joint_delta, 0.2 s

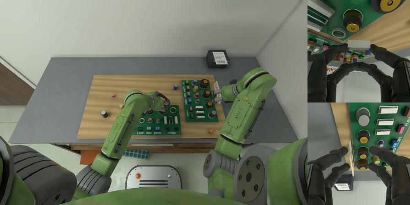R joints 25 -22 59 90 137 138 16, 468 -340 145, 34 0 -94, -1 100 0, 37, tips 18 -27 146, 18 26 146, -18 26 147, -18 -26 147. L joints -25 -39 66 80 37 -80 -89, 476 -51 103, 47 -47 -75, 72 69 1, 34, tips 18 25 147, 18 -25 147, -18 -6 141, -18 7 141. Torso joints 715. Base. Head 0 60. Camera 98 -1 745, 50 0 -87, 0 -100 0

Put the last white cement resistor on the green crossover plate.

R500501499499500499500499i500500500m500500500r500500500 L519530493461697393296485t500486496i500522493m500501500r500499500 B500500500
